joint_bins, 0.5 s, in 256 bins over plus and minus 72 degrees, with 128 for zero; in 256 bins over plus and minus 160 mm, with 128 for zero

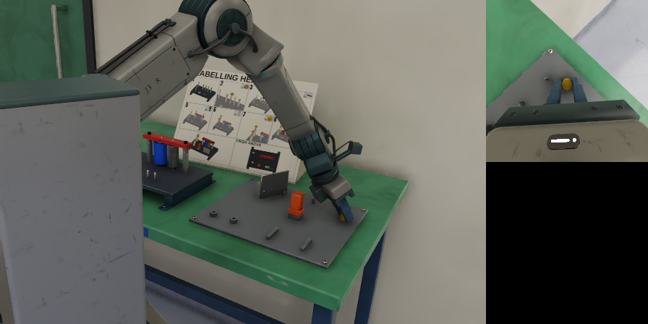R joints 94 49 4 91 -51 14 -117, 5 -680 19, -17 -51 -84, -95 32 0, 21. Torso joints 532. Base. Camera -563 118 497, 72 -60 -36, -62 -78 5

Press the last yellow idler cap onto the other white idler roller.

131 112 140 141 129 132 118 0 128 128 128 128
